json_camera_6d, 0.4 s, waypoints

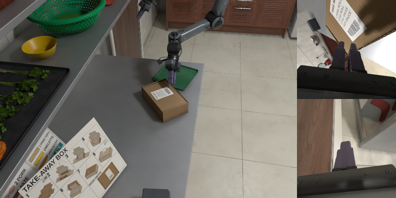R -74 -633 2155, -51 73 46, 34 66 -67, 0. L 135 -99 1634, -7 98 -19, 57 20 80, 13. Base. Camera 1155, -5 -74 -67
{"right": {"position": [-0.074, -0.633, 2.155], "rotation": [0.788, 0.188, 0.587, 0.340, 0.662, -0.668], "gripper": 0.000}, "left": {"position": [0.135, -0.099, 1.634], "rotation": [-0.817, 0.054, 0.573, 0.572, 0.200, 0.796], "gripper": 0.013}, "base": [0.000, 0.000, 0.000]}

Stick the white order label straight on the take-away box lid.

{"right": {"position": [-0.075, -0.633, 2.155], "rotation": [0.788, 0.189, 0.587, 0.340, 0.661, -0.669], "gripper": 0.000}, "left": {"position": [0.118, -0.080, 1.636], "rotation": [-0.872, -0.050, 0.487, 0.490, -0.088, 0.867], "gripper": 0.000}, "base": [0.000, 0.000, 0.000]}
